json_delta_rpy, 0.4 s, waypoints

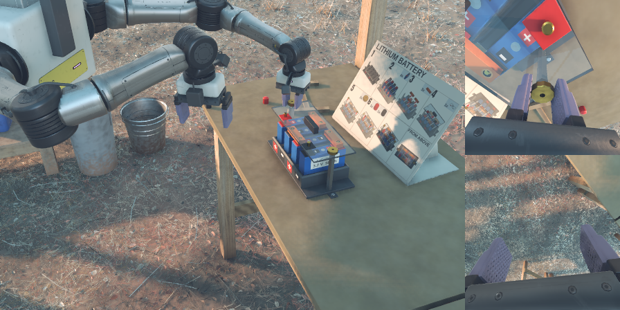R 597 -154 1218, 5 6 -100, 100 6 5, 94. L 663 344 997, 0 -1 -100, -99 12 0, 29. Base. Camera 1042 -1074 1843, -31 75 -58, 93 37 -3

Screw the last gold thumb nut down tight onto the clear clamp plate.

{"left": {"position": {"x": 0.0, "y": 0.1, "z": 0.6}, "rotation": {"roll": 0.4, "pitch": 0.1, "yaw": -55.9}, "grip": 0.00}, "base": {"forward": 0.4, "left": -0.5, "turn_left": 0.0}}
